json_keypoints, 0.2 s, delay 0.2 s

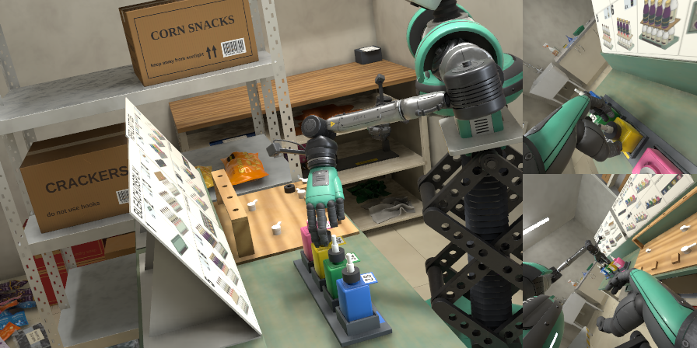R 197 -5 183, -59 80 -1, 81 59 -1, 51, tips 15 14 124, 24 80 126, 6 80 125, -10 40 66, -21 39 60. L 370 525 128, 0 1 -100, 2 -100 -1, 45, tips 15 -17 125, 24 -77 125, 6 -77 125, -10 -40 66, -21 -39 59. Base. Camera 200 1676 707, 22 -91 -34, -97 -17 -17
{"right": {"points": [268.3, -102.1, 185.0, 168.5, -26.6, 183.6, 225.7, 15.6, 183.2], "thumb": [15.1, 13.8, 124.5], "index": [23.7, 79.8, 125.6], "middle": [6.4, 80.0, 125.4], "ring": [-9.7, 39.9, 66.1], "little": [-21.5, 38.9, 59.6]}, "left": {"points": [369.8, 524.5, 247.8, 370.1, 492.6, 127.6, 369.1, 557.7, 128.0], "thumb": [14.7, -16.9, 124.6], "index": [23.6, -76.8, 125.5], "middle": [6.4, -77.2, 125.3], "ring": [-9.8, -40.1, 66.2], "little": [-21.2, -39.1, 59.4]}, "base": [0.0, 0.0, 0.000]}

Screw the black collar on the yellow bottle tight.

{"right": {"points": [268.4, -102.1, 184.9, 168.7, -26.5, 183.5, 225.8, 15.6, 183.1], "thumb": [15.4, 13.4, 124.5], "index": [23.7, 80.0, 125.6], "middle": [5.9, 79.4, 125.4], "ring": [-9.7, 40.0, 66.1], "little": [-21.4, 39.2, 59.8]}, "left": {"points": [370.6, 523.4, 248.0, 370.3, 498.2, 128.0, 368.2, 548.2, 127.9], "thumb": [14.8, -25.3, 124.7], "index": [23.6, -68.4, 125.5], "middle": [6.4, -68.8, 125.3], "ring": [-9.9, -40.2, 66.2], "little": [-21.0, -39.0, 59.4]}, "base": [0.1, -0.2, 0.000]}
